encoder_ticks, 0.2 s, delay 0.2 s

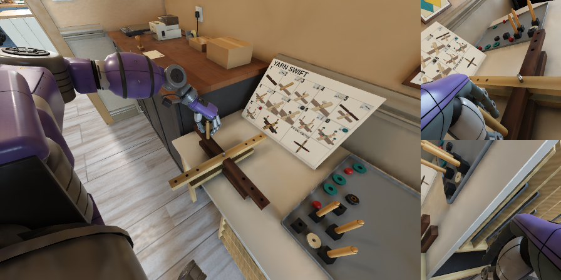R joints -33 37 -18 134 -146 5 -97, 172 -53 17, 23 96 -15, 70 -27 -66, 5, tips 15 37 124, 21 56 125, 4 56 125, -13 57 121. L joints 110 86 -93 99 120 -49 -58, 462 365 106, 2 -3 -100, -57 82 -3, 21, tips 15 -29 125, 24 -64 126, 6 -65 126, -10 -41 65. Torso joints 325. Base. Head 45 47. Camera 170 57 505, 48 48 -73, 71 -71 0
1677,2473,1848,3571,382,2104,945,5,15,37,124,21,56,125,4,56,125,-13,57,121,3299,3021,993,3169,3417,1494,1385,21,15,-29,125,24,-64,126,6,-65,126,-10,-41,65,325,0,0,2048,2561,2582

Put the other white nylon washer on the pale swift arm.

1677,2472,1848,3571,382,2104,945,5,15,37,124,21,57,125,3,56,125,-13,57,121,3367,3039,1081,3201,3368,1358,1499,23,15,-28,125,24,-64,126,6,-66,126,-10,-40,66,325,0,0,2048,2560,2582
